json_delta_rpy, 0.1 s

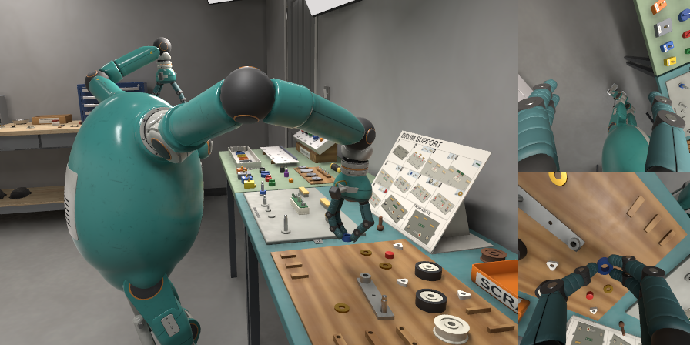R 318 -503 102, -2 7 -100, -33 94 7, 14, tips 0 -16 145, 12 15 146, -12 15 146. L 249 542 348, 5 2 -100, 65 -76 2, 126, tips 0 75 145, 12 -74 147, -12 -74 147. Base. Camera -294 -1164 469, 48 84 -24, 86 -50 -2

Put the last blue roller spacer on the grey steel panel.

{"right": {"grip": 0.00}, "base": {"forward": 1.0, "left": -0.5, "turn_left": -0.3}}
